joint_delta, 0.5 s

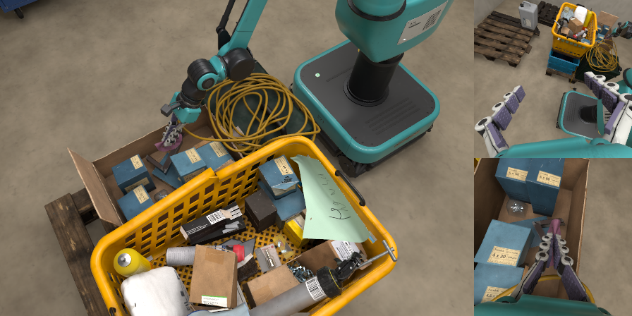R joints 94 69 154 2 55 -4, -6 -900 178, -1 -57 -82, -100 0 0, 2. L joints 12 11 116 49 94 111, 509 84 591, 9 -75 -66, -87 -39 32, 116. Torso joints 33. Camera 646 -1021 1206, -41 23 -88, 53 85 -3

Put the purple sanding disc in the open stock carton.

R500520512498503501540
